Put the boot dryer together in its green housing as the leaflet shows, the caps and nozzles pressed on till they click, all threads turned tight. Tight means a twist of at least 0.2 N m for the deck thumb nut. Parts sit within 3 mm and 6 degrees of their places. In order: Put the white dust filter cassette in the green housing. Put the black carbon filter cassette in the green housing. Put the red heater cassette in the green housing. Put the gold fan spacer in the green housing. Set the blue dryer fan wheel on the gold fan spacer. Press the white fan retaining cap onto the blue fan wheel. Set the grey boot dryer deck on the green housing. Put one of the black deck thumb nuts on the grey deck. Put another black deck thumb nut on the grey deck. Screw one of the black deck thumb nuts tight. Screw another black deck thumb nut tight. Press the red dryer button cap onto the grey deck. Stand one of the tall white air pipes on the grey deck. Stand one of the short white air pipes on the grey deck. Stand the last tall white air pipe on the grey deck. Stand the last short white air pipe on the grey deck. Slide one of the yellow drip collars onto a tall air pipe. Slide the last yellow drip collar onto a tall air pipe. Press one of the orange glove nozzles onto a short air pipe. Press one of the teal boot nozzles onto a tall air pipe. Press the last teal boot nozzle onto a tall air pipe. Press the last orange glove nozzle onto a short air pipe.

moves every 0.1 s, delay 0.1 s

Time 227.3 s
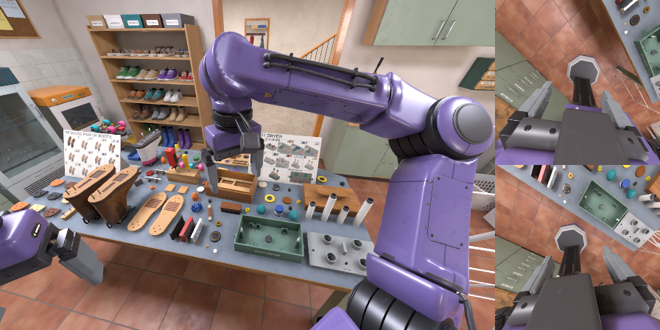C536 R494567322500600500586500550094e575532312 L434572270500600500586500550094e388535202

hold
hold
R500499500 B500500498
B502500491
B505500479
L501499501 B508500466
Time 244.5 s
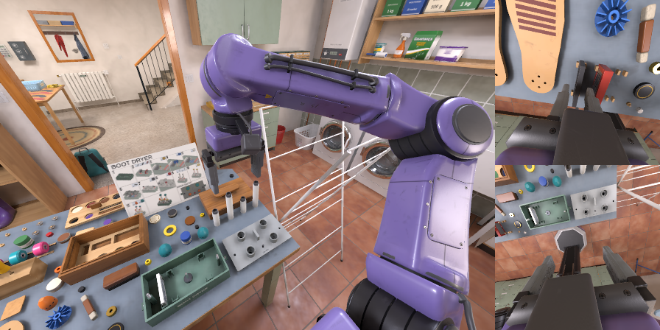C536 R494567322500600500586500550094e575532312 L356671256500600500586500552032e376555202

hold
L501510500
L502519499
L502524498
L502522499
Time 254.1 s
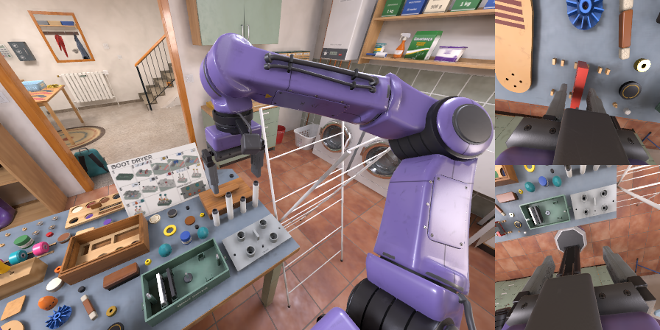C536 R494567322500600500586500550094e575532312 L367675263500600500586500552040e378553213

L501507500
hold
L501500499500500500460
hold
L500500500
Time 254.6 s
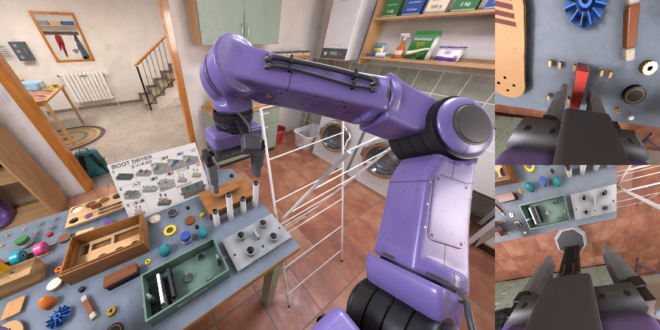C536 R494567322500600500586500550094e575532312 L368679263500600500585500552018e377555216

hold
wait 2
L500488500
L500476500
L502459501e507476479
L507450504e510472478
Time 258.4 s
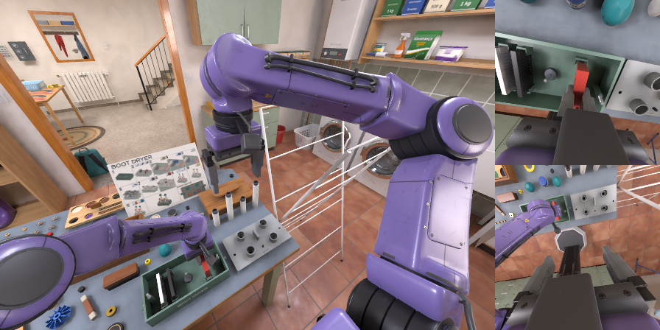C536 R494566322500600500586500550094e575532312 L459668326500600500586500551017e431558269

L500507500
L500507500e498507502
L500507500e495508501
L500507500e493509501
L500507500e494509501
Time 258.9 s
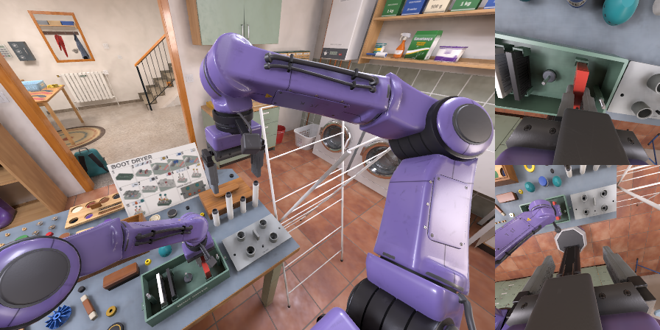C536 R494566322500600500586500550094e575532312 L459671326500600500586500551017e431560270

L500507500e496508501
L500507500
L500507500
L500507500
L500507499
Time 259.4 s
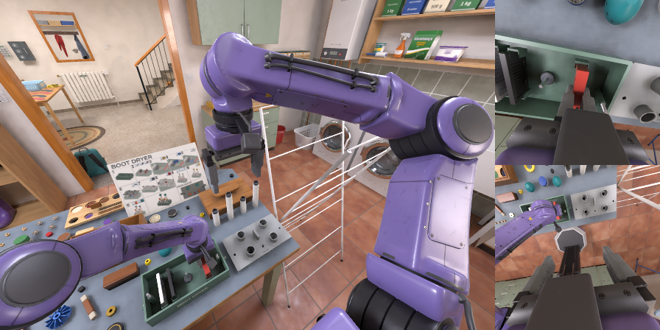C536 R494566322500600500586500550094e575532312 L459674326500600500586500551017e429564271

L500507499
L500506500
L500506500
hold
hold
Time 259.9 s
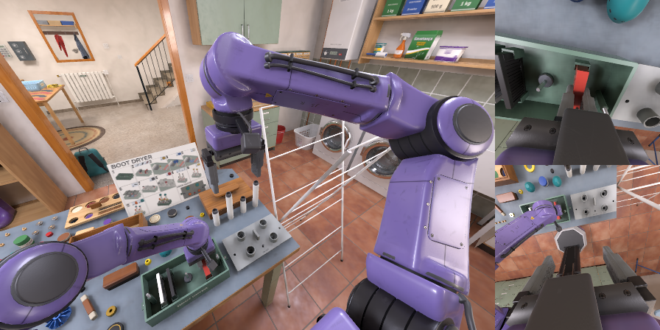C536 R494566322500600500586500550094e575532312 L459677326500600500586500551017e430566271

L500500500
hold
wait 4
L500499500500500500510
L500497500500500500509
L499487500
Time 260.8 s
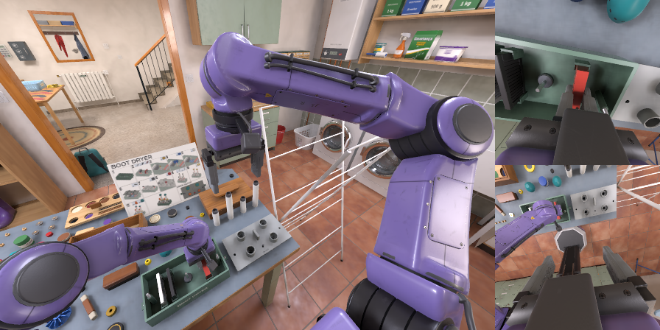C536 R494566322500600500586500550094e575532312 L459677326500600500586500551027e430566271

L496476499
L482466495
L466462489500502500500
L451462485
L444464483500503500500e458470472
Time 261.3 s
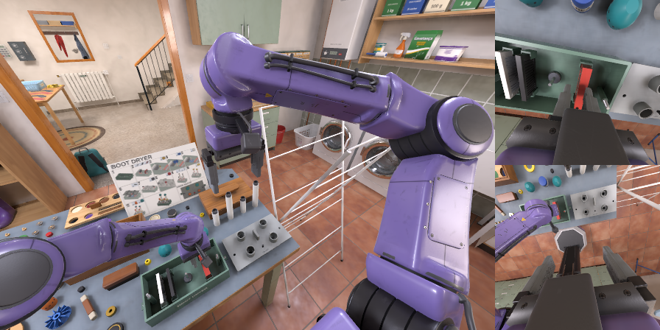C536 R494566322500600500586500550094e574532312 L454668325500600500586500551026e426558268

L441466482500503500500e457475469
L441467482499503500500e458478467
L440467482499503500500e462480465
L440468482499503500500e464483464
L439469482499503500500e466486462
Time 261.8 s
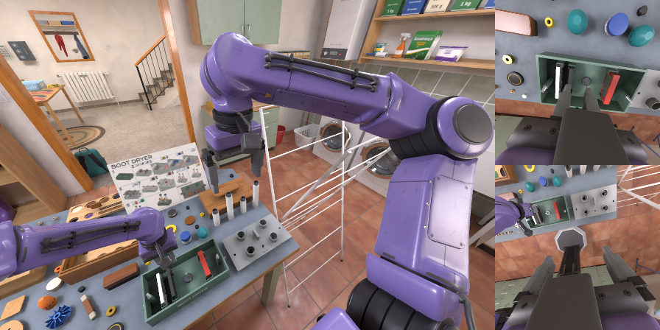C536 R494566322500600500586500550094e575532312 L431653318500600501588500547026e409546255

L439469482499503500508e468489462
L439469481499503500500e471492462
L440469482500503500500e473494462
L440470482500503501500e476496464
L440470482500503501500
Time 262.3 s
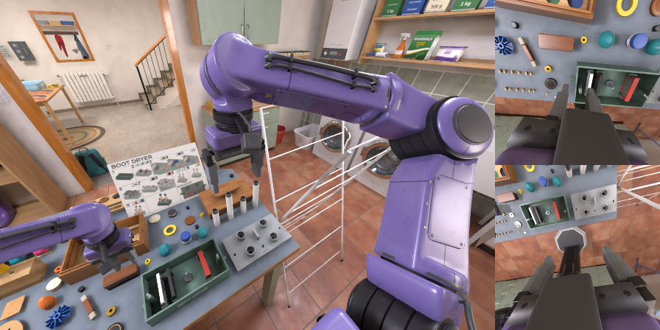C536 R494566322500600500586500550094e575532312 L405640311501600500590499543034e396542239

L439470482499503501500
L439470482499503500500
L439470482499503500500e485504473
L439470483500503500500
L440470482500503500500
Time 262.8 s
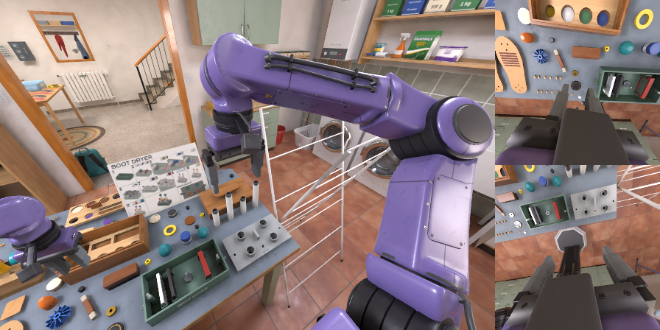C536 R494566322500600500586500550094e575532312 L377626303500600500592500539034e386542224

L440470482500503501500
L440470482500503501500
L440470483500503501500e493509493
L440470483500503500500e493511498
L440471483499503500500e495512504
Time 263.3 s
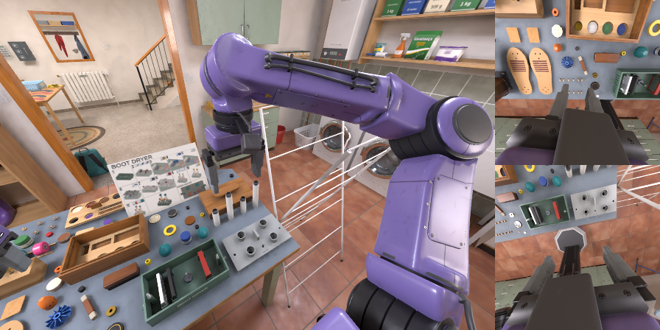C536 R494566322500600500586500550094e575532312 L355615296500600501594500535034e384544219

L442472483
L448475484500502501500
L460480488500502501500
L472486492
L484492496
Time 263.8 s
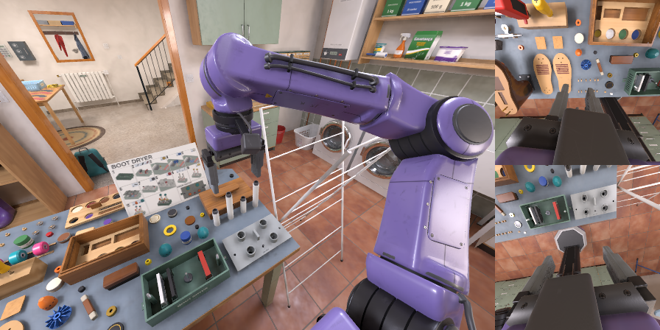C536 R494566322500600500586500550094e575532312 L332604290500600500595499532034e382548222

hold
hold
hold
hold
B503500500
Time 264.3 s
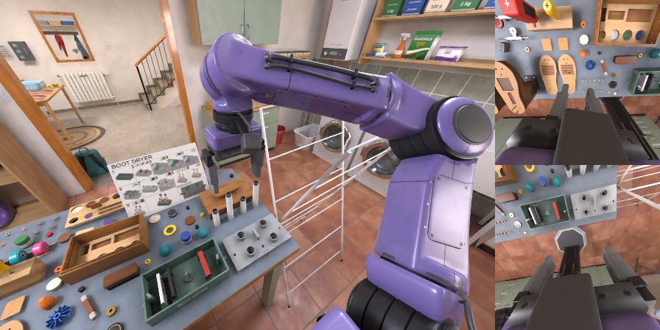C536 R494566322500600500586500550094e575532312 L328602289500600500595500531034e382550225

B511500500
L500500501 B524500500
B536500500
B547500500
B556500500
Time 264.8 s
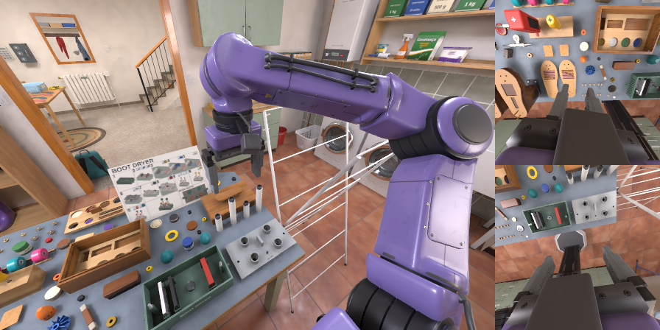C536 R494566323500600500586500550094e574532313 L328601289500600500595500531034e382550226

B563500500
B567500500
B568500500
B566500501
B562500501
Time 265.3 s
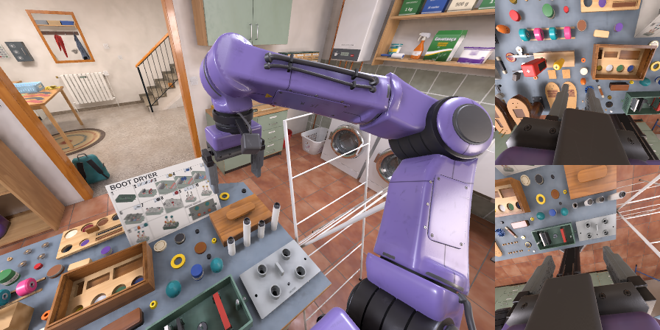C536 R494567322500600500586500550094e575532312 L328602289500600500595500531034e383550225

B555500501
B547500500
B536500500
B525500500
B512500500
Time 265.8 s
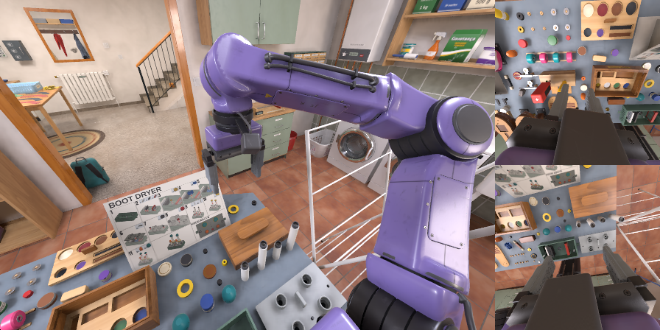C537 R494567322500600500586500550094e576532311 L328602288500600500595500531034e383550224

hold
hold
hold
hold
hold
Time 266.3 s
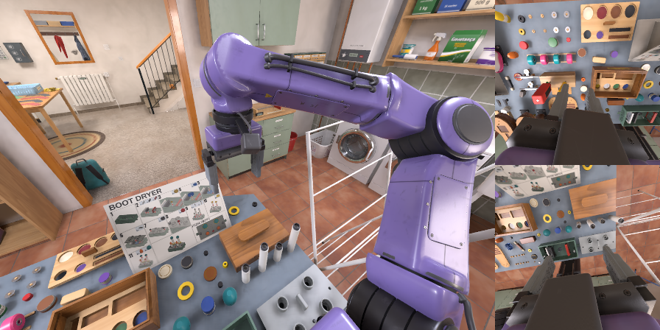C536 R494566323500600500586500550094e575532313 L328602289500600500595500531034e382550225

hold
hold
hold
hold
hold
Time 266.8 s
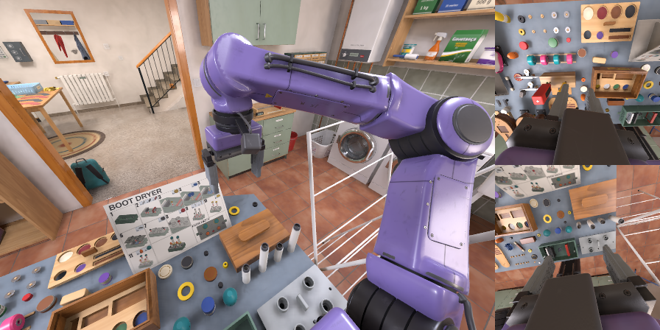C536 R494566323500600500586500550094e575532312 L328602289500600500595500531034e382550225

hold
hold
B498500498
B495500492
B490500485
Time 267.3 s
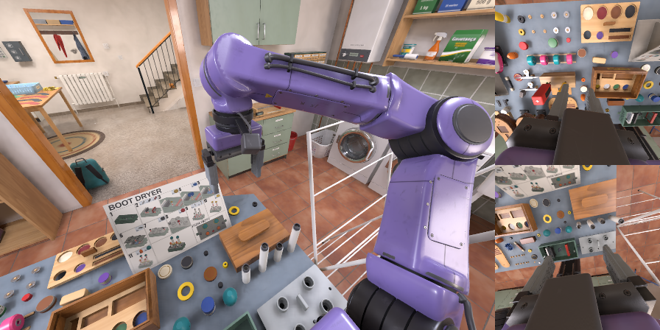C536 R494567322500600500586500550094e575532312 L328602289500600500595500531034e383550224

B486500477
L502498500 B481501471
B477501464
R502499499 L502499501 B473501458
B469501453
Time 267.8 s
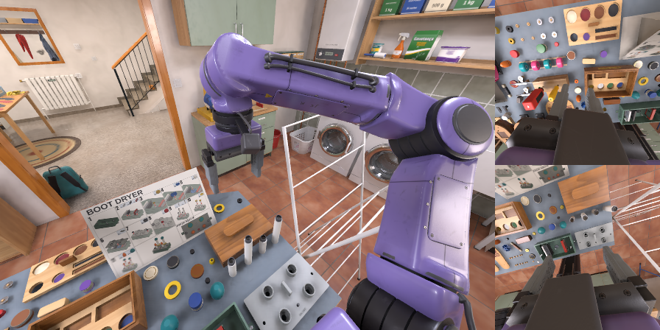C536 R494567322500600500586500550094e573532314 L328602289500600500595500531034e382550224

B465502447
R502500499 B461502441
B458502436
B455503432
L501499500 B453503426
